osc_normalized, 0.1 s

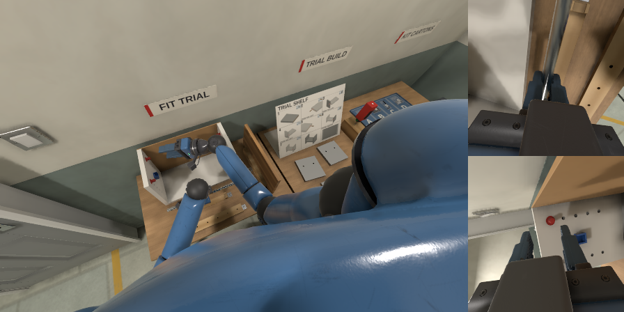R 563 79 247, 37 90 -25, 0 -26 -96, 45. L 381 2 90, 23 0 -97, -97 -1 -23, 15. Base. Camera 91 -26 891, 46 -20 -87, -40 -92 0

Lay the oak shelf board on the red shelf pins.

[-0.036, -0.129, 0.052, -0.112, 0.000, -0.002, 0.05, 0.045, -0.002, 0.050, 0.002, -0.026, -0.001, 0.99, 0.000, 0.000, 0.000]
